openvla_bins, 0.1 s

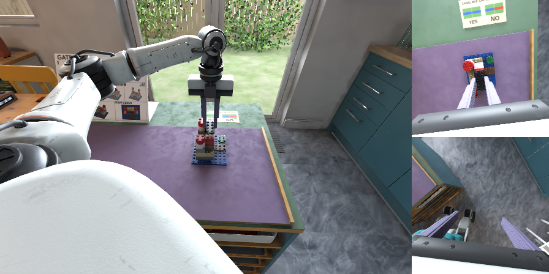R 396 177 34, 0 75 66, 67 49 -56, 128. L 14 -46 615, 0 76 65, 100 3 -4, 25. Base. Head 48 41. Camera 503, 0 -76 -66

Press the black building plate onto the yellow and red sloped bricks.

128 128 128 128 128 128 255 128 131 130 128 128 128 0 128 128 128 128 128
